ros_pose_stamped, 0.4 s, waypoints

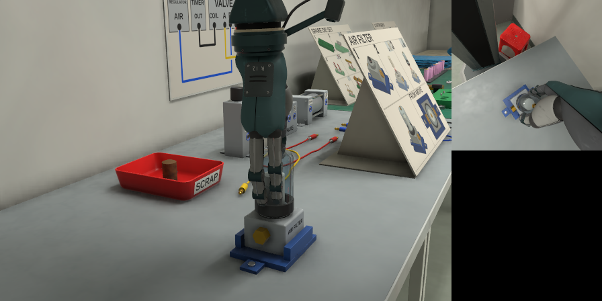R 344 74 127, 25 -55 -80, -35 72 -60, 56, tips 14 47 123, 24 116 119, 6 120 122. Camera -24 538 297, 69 -68 -27, -71 -70 -3
pose: {position: {x: 0.3444, y: 0.0744, z: 0.1268}, orientation: {x: -0.208, y: 0.925, z: -0.310, w: 0.063}}
gripper: {position: 0.0564}
thumb: {thumb_x: 0.0144, thumb_y: 0.0468, thumb_z: 0.1228}
index: {index_x: 0.0241, index_y: 0.1165, index_z: 0.1194}
middle: {middle_x: 0.0057, middle_y: 0.1199, middle_z: 0.1223}

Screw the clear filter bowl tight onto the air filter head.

pose: {position: {x: 0.3230, y: 0.0776, z: 0.1258}, orientation: {x: 0.245, y: 0.915, z: -0.308, w: -0.085}}
gripper: {position: 0.0416}
thumb: {thumb_x: 0.0150, thumb_y: 0.0690, thumb_z: 0.1114}
index: {index_x: 0.0211, index_y: 0.1062, index_z: 0.1236}
middle: {middle_x: 0.0063, middle_y: 0.1056, middle_z: 0.1264}
